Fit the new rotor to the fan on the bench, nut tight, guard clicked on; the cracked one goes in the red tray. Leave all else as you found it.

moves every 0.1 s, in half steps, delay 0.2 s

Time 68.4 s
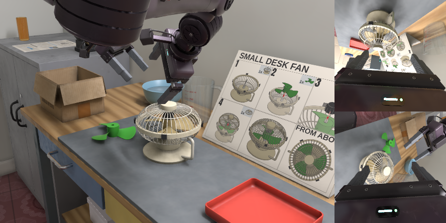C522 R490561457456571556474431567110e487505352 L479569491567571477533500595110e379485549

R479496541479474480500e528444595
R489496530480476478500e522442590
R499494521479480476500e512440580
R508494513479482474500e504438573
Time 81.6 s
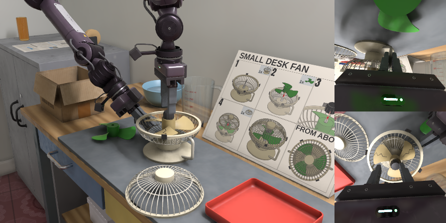C522 R501587468500600500474500597046e490494399 L488610488567570477532501595008e395515543

hold
hold
hold
hold
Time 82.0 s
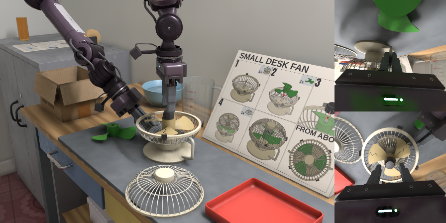C522 R501587469500600500477500597046e489494400 L488610488567570477532501595008e395515543

R499512497502500501497
R499524496
R499526496500500500500
R499520497
R499514497
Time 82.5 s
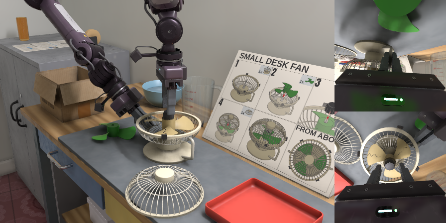C522 R501591469500600500477500597045e489497400 L488610488567570477532501595008e395515543

hold
R499502496
R499500497500500500460
R497500497500500500460
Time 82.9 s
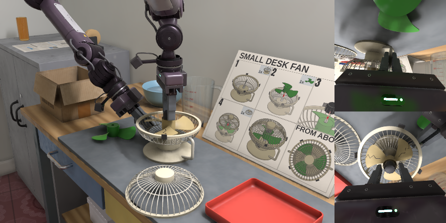C522 R501593469500600500476500597043e489498401 L488610488567570477532501595008e395515543

R497500497500500500470
hold
hold
hold
hold
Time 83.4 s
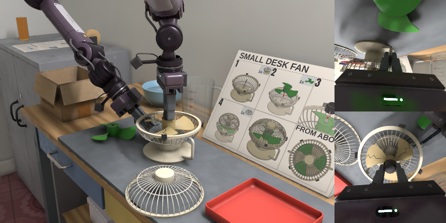C522 R502594469500600500476500597028e489498401 L488610488567571477532501595008e395515543

hold
L499498496
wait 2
R496500499502452501500
R496500499502406501500e496476511
R497500497500388500500
R497500497500384500500
R499500497502386501500e490468518
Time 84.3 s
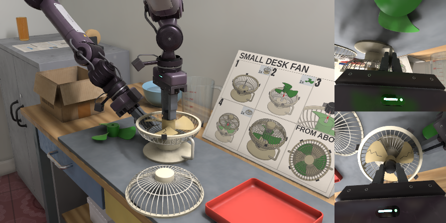C522 R501594469500600500429500570028e488494402 L488610488567571477531501595008e395515543

R499500497502386501500
R499500497500388500500
R499500497500388500500
R499500496502388501500e495492509
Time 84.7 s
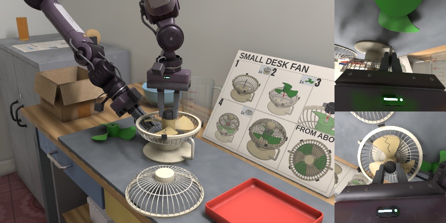C522 R501594469500600500400500491028e486487405 L488610488567571477531501595008e395515543

R499500496502386501500e502508501
R501500496500388500500e501510503
R501500496500388500500e497504508
R501500498500388500500e499506504
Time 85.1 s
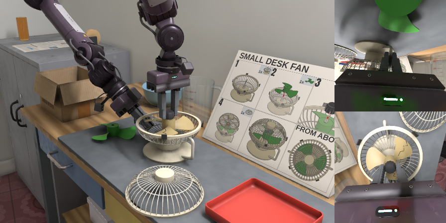C522 R501593469500600500442500419028e486485406 L488610488567571477532501595008e395515543

R501500498500386500500e499506504
R501498498500386500500e498504506
R501498498500388500500e497502508
R503498499500388500500e498504506
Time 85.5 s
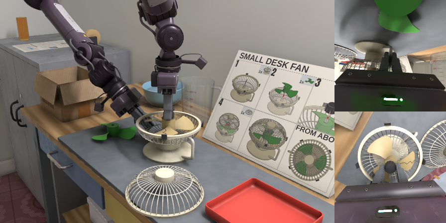C522 R501593469500600500513500401028e486485406 L488610488567571477532501595008e395515543

R503498499500388500500e497508508
R502498501500388500500e495500507
R500498500501386498500e498502506
R500498500503386499500e498502506
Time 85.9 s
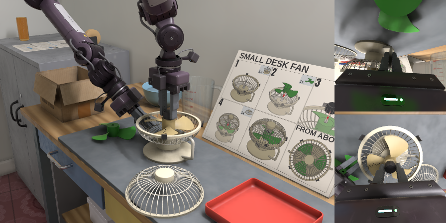C522 R501593469500600499589500454028e486485406 L488610488567571477532501595008e395515543

R500498500502388501500e498502506
R500498500502388501500e498504506
R500498500502386501500e498504506
R497498501502386501500e498502506
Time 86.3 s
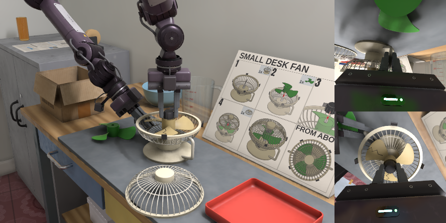C522 R501593469500600499597500526028e486484406 L488610488567571477532501595008e395515543

R497498501502388501500
R497500501502388501500
R498500499500394500511
R498500499500432500500
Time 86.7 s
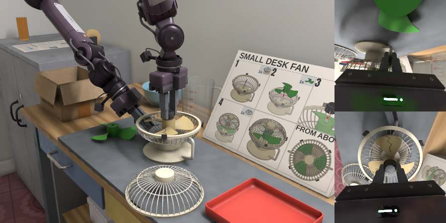C522 R502593469500600500533500594028e484481408 L488610488567571477532501595008e395515543

hold
hold
R496500499500500500500
hold
